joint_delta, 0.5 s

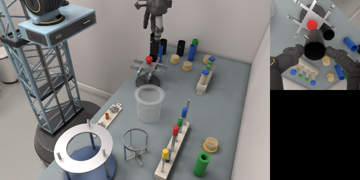R joints -4 20 19 119 -9 43 -101, 573 190 295, 0 0 -100, -64 76 0, 41, tips 0 -34 176, 30 98 175, 0 30 178, -30 94 176. Torso joints 607. Base. Camera 977 -676 746, -39 65 -65, 86 51 0

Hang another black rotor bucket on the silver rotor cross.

R550454535640492413352485t500510498i500500500m500486496r500500500 B500500500
